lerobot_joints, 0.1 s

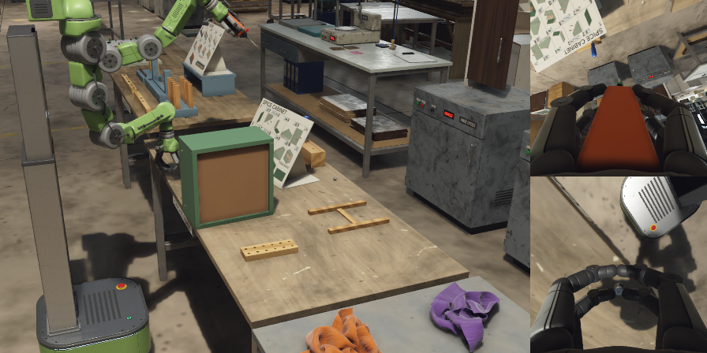R joints -36 0 9 90 139 121 32, 381 18 41, 0 0 -100, -79 61 0, 0, tips 19 -8 131, 18 5 131, -18 12 131, -18 -12 130. L joints 0 42 48 54 138 122 28, 752 198 576, 72 0 -70, 24 94 24, 34, tips 19 26 146, 18 -24 146, -18 -25 146, -18 26 146. Torso joints 830. Base. Camera -23 -2312 988, 31 87 -39, 94 -34 0
{"right_j1.pos": -35.8, "right_j2.pos": -0.3, "right_j3.pos": 8.7, "right_j4.pos": 89.5, "right_j5.pos": 138.7, "right_j6.pos": 120.8, "right_j7.pos": 32.0, "right_grip.pos": 0, "right_thumb_x.pos": 18.6, "right_thumb_y.pos": -7.8, "right_thumb_z.pos": 130.5, "right_index_x.pos": 18.4, "right_index_y.pos": 4.7, "right_index_z.pos": 130.7, "right_middle_x.pos": -18.4, "right_middle_y.pos": 11.9, "right_middle_z.pos": 130.6, "right_ring_x.pos": -18.4, "right_ring_y.pos": -12.5, "right_ring_z.pos": 130.5, "left_j1.pos": 0.0, "left_j2.pos": 41.9, "left_j3.pos": 48.1, "left_j4.pos": 54.5, "left_j5.pos": 138.0, "left_j6.pos": 122.0, "left_j7.pos": 28.2, "left_grip.pos": 27, "left_thumb_x.pos": 18.6, "left_thumb_y.pos": 26.0, "left_thumb_z.pos": 145.8, "left_index_x.pos": 18.4, "left_index_y.pos": -24.5, "left_index_z.pos": 146.0, "left_middle_x.pos": -18.4, "left_middle_y.pos": -25.0, "left_middle_z.pos": 145.9, "left_ring_x.pos": -18.4, "left_ring_y.pos": 26.1, "left_ring_z.pos": 145.9, "t1.pos": 830.0, "forward.pos": 0.0, "left.pos": 0.0, "turn_left.pos": 0.0}

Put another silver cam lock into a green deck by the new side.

{"right_j1.pos": -35.8, "right_j2.pos": -1.1, "right_j3.pos": 10.5, "right_j4.pos": 91.0, "right_j5.pos": 136.3, "right_j6.pos": 124.7, "right_j7.pos": 29.7, "right_grip.pos": 0, "right_thumb_x.pos": 18.6, "right_thumb_y.pos": -6.4, "right_thumb_z.pos": 129.1, "right_index_x.pos": 18.4, "right_index_y.pos": 2.7, "right_index_z.pos": 128.7, "right_middle_x.pos": -18.4, "right_middle_y.pos": 7.8, "right_middle_z.pos": 129.4, "right_ring_x.pos": -18.4, "right_ring_y.pos": -8.4, "right_ring_z.pos": 129.3, "left_j1.pos": 0.0, "left_j2.pos": 42.0, "left_j3.pos": 48.1, "left_j4.pos": 54.3, "left_j5.pos": 137.9, "left_j6.pos": 122.2, "left_j7.pos": 28.1, "left_grip.pos": 15, "left_thumb_x.pos": 18.7, "left_thumb_y.pos": -5.6, "left_thumb_z.pos": 131.9, "left_index_x.pos": 20.4, "left_index_y.pos": 18.5, "left_index_z.pos": 122.1, "left_middle_x.pos": -16.4, "left_middle_y.pos": 18.0, "left_middle_z.pos": 122.9, "left_ring_x.pos": -16.4, "left_ring_y.pos": -17.9, "left_ring_z.pos": 122.0, "t1.pos": 830.1, "forward.pos": -0.1, "left.pos": 0.0, "turn_left.pos": 0.0}
